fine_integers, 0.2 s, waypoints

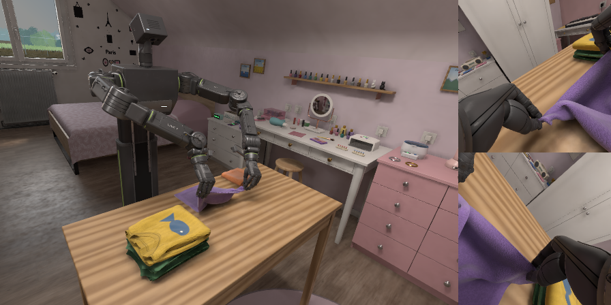R 619 -43 889, -1 -18 -98, 100 0 -1, 0, tips 10 29 105, 14 42 105, 3 42 108, -11 39 102, -24 40 92. L 638 162 865, -6 -33 -94, -97 24 -2, 1, tips 7 -29 105, 15 -41 105, 4 -44 107, -11 -38 102, -23 -40 92. Base. Camera 1243 -529 1387, -67 64 -37, 66 74 8
61940,-4265,88925,21343,21293,-1937,2,953,2931,10520,1437,4172,10504,306,4214,10767,-1088,3857,10219,-2359,4013,9212,63828,16173,86464,17614,-22572,3288,88,738,-2925,10501,1497,-4126,10500,421,-4419,10701,-1082,-3847,10241,-2346,-4015,9169,0,0,0

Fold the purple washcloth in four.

64026,-4224,86836,21319,21282,-1839,49,1469,5009,9698,1601,3057,10030,420,3364,10242,-1085,3898,10213,-2340,4083,9207,65477,16108,84309,17780,-22970,2714,34,1445,-5133,9695,1614,-3033,10056,381,-3594,10328,-1078,-3895,10234,-2330,-4071,9164,4,-5,-3
